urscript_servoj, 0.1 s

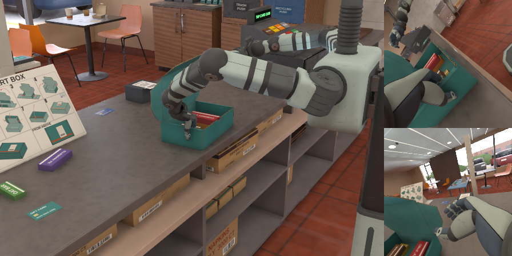R joints 100 66 70 88 5 -21 -18, 614 -239 1152, 13 91 -39, 99 -12 5, 37, tips 12 15 105, 18 64 105, 3 64 105, -10 65 102. L joints 112 27 36 81 8 -40 -102, 541 123 984, 2 0 -100, -1 100 0, 3, tips 13 -31 104, 17 -47 105, 4 -47 105, -10 -47 102. Torso joints 816. Base. Camera -223 1405 1654, 47 -79 -39, -87 -50 -2
servoj([1.7500, 1.1464, 1.2189, 1.5432, 0.0905, -0.3706, -0.3182]) # right
rq_move(139) # right
set_thumb([0.012, 0.015, 0.105]) # right
set_index([0.018, 0.064, 0.105]) # right
set_middle([0.003, 0.064, 0.105]) # right
set_ring([-0.010, 0.065, 0.102]) # right
servoj([1.9573, 0.4627, 0.6262, 1.4126, 0.1351, -0.7025, -1.7787]) # left
rq_move(245) # left
set_thumb([0.013, -0.031, 0.104]) # left
set_index([0.017, -0.047, 0.105]) # left
set_middle([0.004, -0.047, 0.105]) # left
set_ring([-0.010, -0.047, 0.102]) # left
set_torso([0.816])
set_base([0.000, 0.000, 0.0000])

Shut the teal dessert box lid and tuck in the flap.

servoj([1.6463, 0.9953, 1.2459, 1.3090, 0.0075, -0.4563, -0.2369]) # right
rq_move(138) # right
set_middle([0.003, 0.065, 0.105]) # right
set_ring([-0.011, 0.064, 0.102]) # right
servoj([1.9399, 0.4581, 0.6265, 1.4033, 0.1318, -0.6984, -1.7778]) # left
rq_move(255) # left
set_thumb([0.018, -0.070, 0.080]) # left
set_index([0.017, -0.025, 0.093]) # left
set_middle([0.004, -0.037, 0.100]) # left
set_ring([-0.009, -0.039, 0.098]) # left
set_base([0.000, 0.000, 0.0001])
